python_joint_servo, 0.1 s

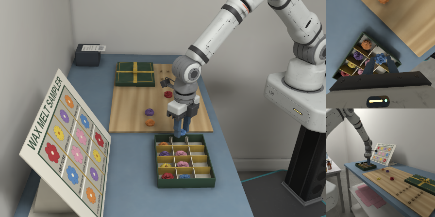R joints -9 44 90 0 46 73, 649 91 68, -1 0 -100, -90 -43 1, 35. Torso joints 534. Base. Camera 1108 925 721, -36 -78 -51, -92 40 4
arm.servo_j([-0.153, 0.776, 1.569, -0.002, 0.806, 1.276])
arm.gripper.move(0.035)
torso.move(0.534)
base.move(0.000, 0.000, 0.000)

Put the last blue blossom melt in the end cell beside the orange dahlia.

arm.servo_j([-0.161, 0.790, 1.553, 0.000, 0.806, 1.282])
arm.gripper.move(0.032)
